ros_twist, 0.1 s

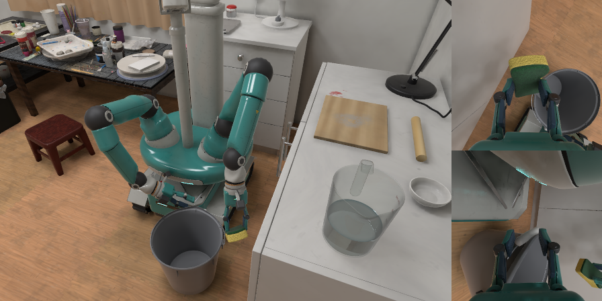R 292 108 264, -31 76 -57, -14 56 82, 46. L 446 379 427, 35 18 -92, 46 -89 0, 46. Camera 1038 575 1254, -72 -29 -63, -37 93 0

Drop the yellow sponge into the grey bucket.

right_twist: {linear: {x: 0.042, y: -0.121, z: 0.088}, angular: {x: 0.00, y: 0.00, z: 0.00}}
right_gripper: {position: 0.046}
left_twist: {linear: {x: 0.008, y: -0.102, z: -0.054}, angular: {x: 0.43, y: 0.38, z: -1.03}}
left_gripper: {position: 0.045}
